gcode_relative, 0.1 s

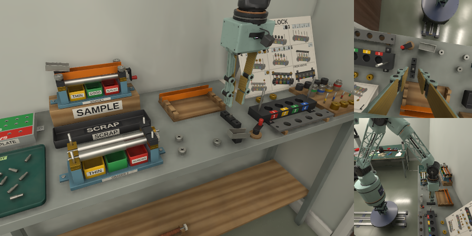R 782 -250 95, 0 1 -100, -1 100 1, 34. Base. Camera 235 219 472, 75 -36 -56, -42 -91 3

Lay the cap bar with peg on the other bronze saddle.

G4 P0
